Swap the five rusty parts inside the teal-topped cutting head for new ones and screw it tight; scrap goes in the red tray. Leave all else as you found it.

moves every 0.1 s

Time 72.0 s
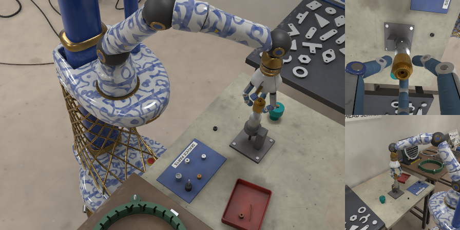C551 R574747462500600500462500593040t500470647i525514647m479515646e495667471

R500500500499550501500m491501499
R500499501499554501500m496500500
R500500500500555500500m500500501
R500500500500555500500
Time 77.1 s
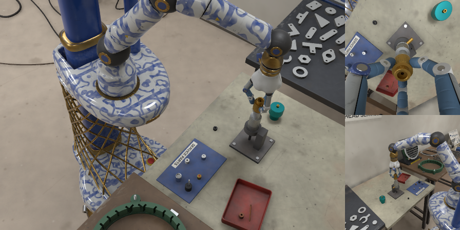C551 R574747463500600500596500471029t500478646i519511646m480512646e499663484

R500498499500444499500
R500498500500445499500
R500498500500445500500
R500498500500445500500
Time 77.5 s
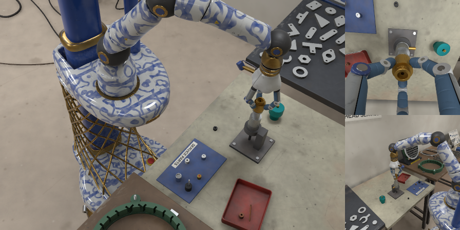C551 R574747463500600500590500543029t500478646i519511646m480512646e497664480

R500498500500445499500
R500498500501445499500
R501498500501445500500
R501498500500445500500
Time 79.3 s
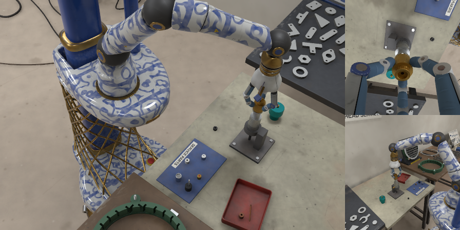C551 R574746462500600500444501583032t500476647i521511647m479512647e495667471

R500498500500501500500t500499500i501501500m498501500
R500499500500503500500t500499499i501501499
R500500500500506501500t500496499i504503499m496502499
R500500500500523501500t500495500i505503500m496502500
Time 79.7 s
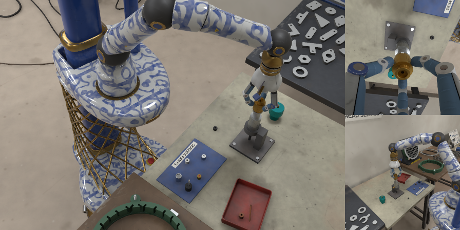C551 R575746463500600500452500588038t500473646i523513646m477514646e495667471

R500500500500543500500i504502500
R499499500500553500500
R499500500500555501500
R500500500500555501500
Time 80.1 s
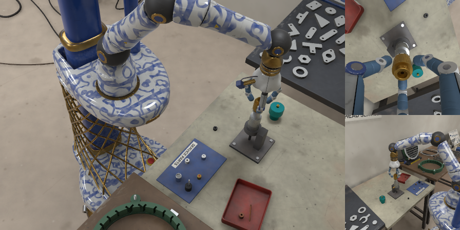C551 R574746463500600500528500596043t500470647i526515646m475515647e496665475

R500500500500554500500
R500500500500554500500
R500500500500555501500
R500500499500555501500
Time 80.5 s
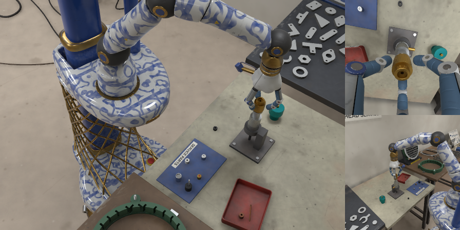C551 R574746463500600500590500544044t500470647i526515646m474515647e497664480

R500500499500554501500
R500500500500554501500
R500500500500555500500
R500500500499555500500
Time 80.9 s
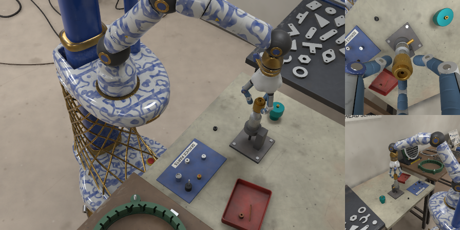C551 R575746462500600500593500463044t500470647i526515646m474515647e499663484

R499499500499554501500
R500499500500554501500
R500500500500555500500
R500500500500555500500
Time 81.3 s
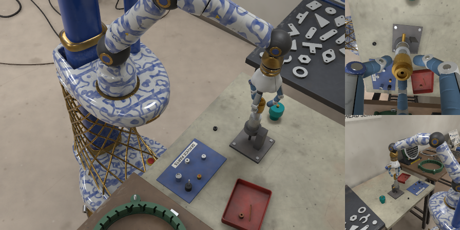C551 R574746463500600500536500407044t500470647i526515646m474515647e500663488

R500500500500554500500
R500500500500554501500
R499500500499555501500
R500500500499555501500
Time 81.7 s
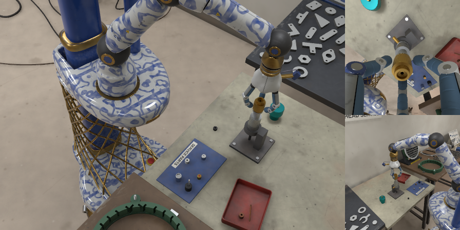C551 R574746463500600500455500411044t500470647i526515646m474515647e502663492

R500499500500554500500
R500500499500554500500
R499500499499552501500
R500500500500534501500
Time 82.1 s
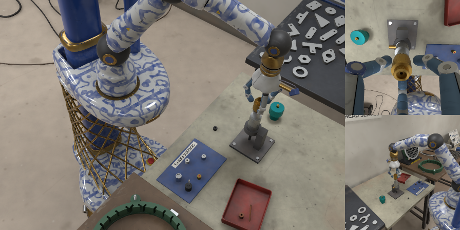C551 R574746462500600500406500467044t500470647i526515646m474515647e503664495

R500500500500513500500
hold
hold
Rt500502500i499500500m502499500
Rt500505500i496498500m504497500
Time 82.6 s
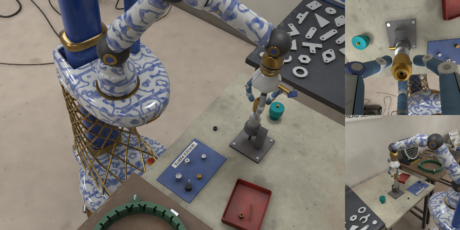C551 R574746462500600500404500472042t500471647i526515646m475515647e503664496

hold
Rt500505500i496498500m504497500
Rt500501500i496498500m505498500
Rm501500500
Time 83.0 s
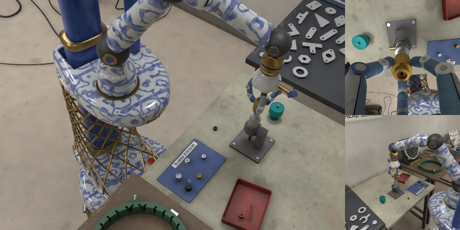C551 R574746462500600500404500472034t500475647i521512646m478513647e503664496

Ri496498501
R500500500i500501500m502499499
Rt500508497i492496496m511493495
Rt500514494i485491492m519489491
R500500500500497500500t500515494i483490491m519489490
R500499500500479500500i484491492m518489491
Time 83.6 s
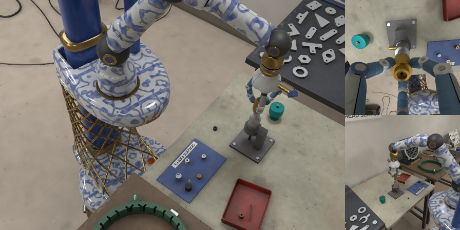C551 R574746462500600500405500470030t500476646i519511646m480512646e503664496

R500499500500458499500i485491492
R500499500500447499500t500515494i484490491m519488490
R500499500500445500500t500516493i482488490m521487489
R500499500500445500500t500518492i479487488m523485487
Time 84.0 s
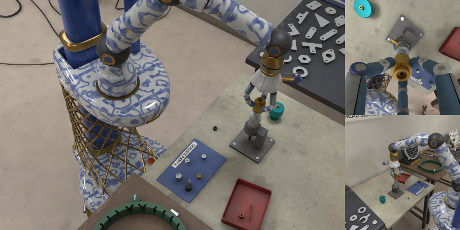C551 R575746462500600500448500415030t500476646i519511646m480512646e502663492

R499499500501444499500t500519491i478487487m524485486
R499499501501444499500
R499499501500445500500m523485486
R499498500500445500500
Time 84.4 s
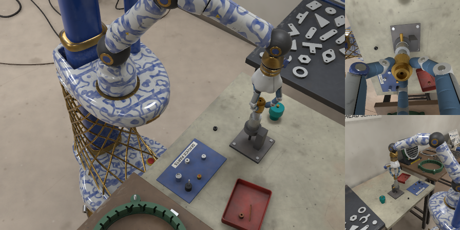C551 R575746462500600499539500408029t500477646i519511646m481513646e500663489

R499498500501445499500
R499499500501445499500
R499498500500445500500m522483486
R499498500500445500500
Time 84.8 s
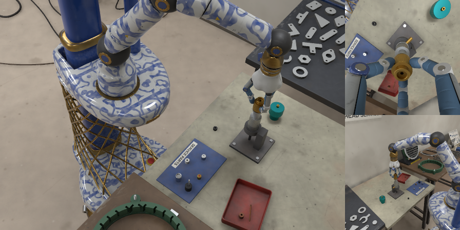C551 R575746463500600500594500467029t500476646i519511646m481512646e499663485

R499498500501445499500
R499498500501445499500
R499498500500445500500
R499498499500444500500
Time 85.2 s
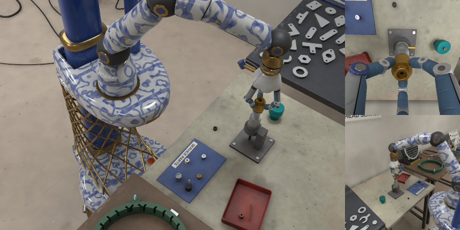C551 R575746463500600500588500548030t500476646i519511646m481512646e498664481

R499498499500444499500
R499498499500445499500
R500498499500445500500
R500498499501445500500
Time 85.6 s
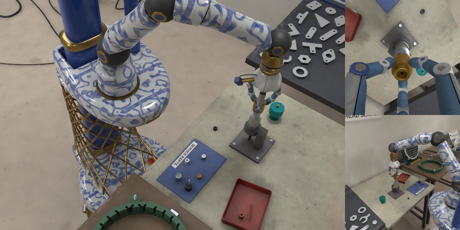C551 R574746463500600500533500595030t500477646i519511646m481512646e496665477

R500498499501445499500
R500498499500445499500
R500498500500447499500
R501498500500466500500
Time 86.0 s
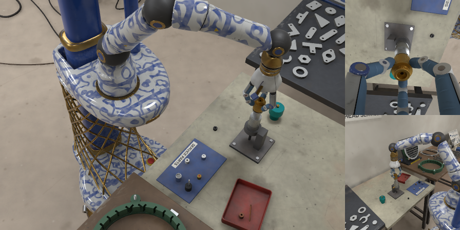C551 R574746462500600500448500585030t500477646i519511646m481512646e495666472

R501498500500488500500
hold
hold
R500500500500500500500
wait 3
R500500500m522483487
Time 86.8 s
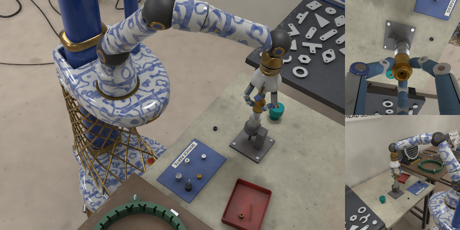C551 R574746462500600500443500582030t500476646i519511646m480512646e495667471

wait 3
R500499500t500514494i483490491m517487491
R501498500t500505498i494496497m506495497
R501498500500501500500t500499500i501500500m499500500
Rt500499500i501501500m499501500
R500498500500502500500t500498500i501501500m499500500
R500499500500508500500t500498500i501501500m498501500
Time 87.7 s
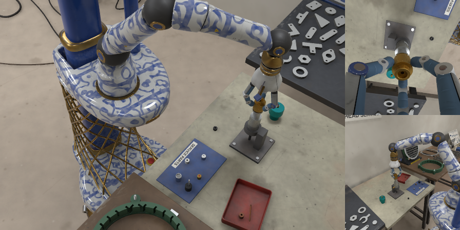C551 R574746462500600500445500584035t500474646i521513646m479513647e495667471

R500500500500526500500t500496500i502501500m497501500
R500500500500544501500t500498500
R500500500500553501500i503501500m497501500
R500500500500555500500t500499500i502501500
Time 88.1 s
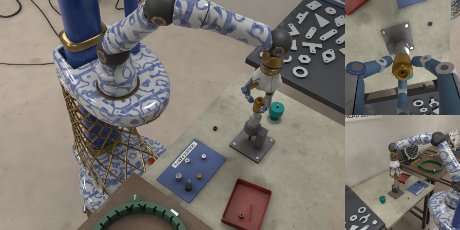C551 R574746462500600500499500600040t500471646i523514646m476514647e496665474

R499499500500555500500i502501500
R499500500500554501500
R500500500500554501500i501501500
R500500500500554501500
